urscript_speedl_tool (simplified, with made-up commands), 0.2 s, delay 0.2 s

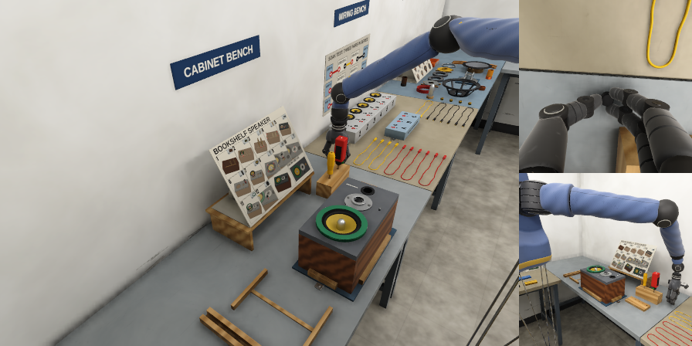R 319 867 1357, -1 100 0, 79 1 -62, 8, tips 0 -17 176, 15 16 178, -15 12 177. Base. Camera 890, -3 56 83, 100 6 0

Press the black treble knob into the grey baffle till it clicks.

speedl(in_tool([0.000, 0.000, 0.000, 0.00, 0.00, 0.00]), a=5)
rq_move(255)
set_thumb([0.000, 0.000, 0.000])
set_index([0.000, -0.009, 0.000])
set_middle([0.000, 0.000, 0.000])
set_base([0.000, 0.000, 0.00])
